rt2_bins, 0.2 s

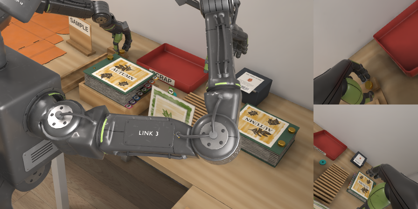R 448 -355 1105, 0 1 -100, 100 -1 0, 96, tips 15 -12 123, 21 106 124, 4 106 125, -13 107 122, -28 104 102. L 690 180 816, 0 0 -100, -100 0 0, 31, tips 15 -24 124, 24 -70 125, 6 -70 125, -10 -41 64, -22 -40 57. Base. Camera -381 -715 1632, 66 43 -62, 59 -80 7

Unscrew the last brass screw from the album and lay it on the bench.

0 128 128 128 128 128 128 0 128 128 128 128 128 128 128 128 128 128 128 128 128 128 128 127 128 134 127 128 126 175 128 128 128 128 128 128 128 128 128 128 128 129 128 129 129 128 128 128
